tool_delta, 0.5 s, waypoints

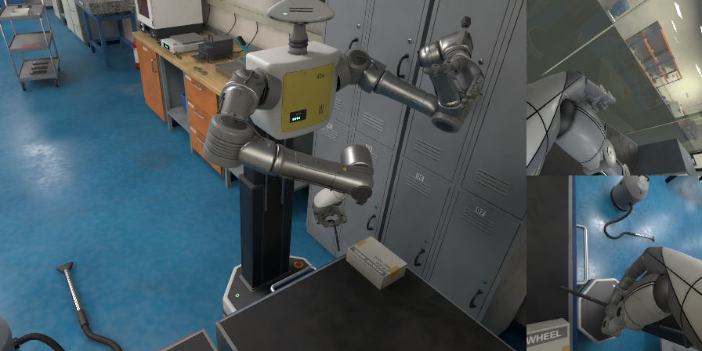R 214 763 908, 37 91 17, -93 35 13, 0, tips 19 44 123, 20 58 124, 7 48 68, -11 47 60. L 452 346 948, -79 4 -61, -59 -32 74, 104, tips 9 10 133, 25 -112 135, 7 -113 135, -11 -113 131. Camera 1042, 0 55 84, 100 -1 0

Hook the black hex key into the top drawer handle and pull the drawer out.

R507543496515479536501t500507497i500495497m500500501r500500500 L500500500
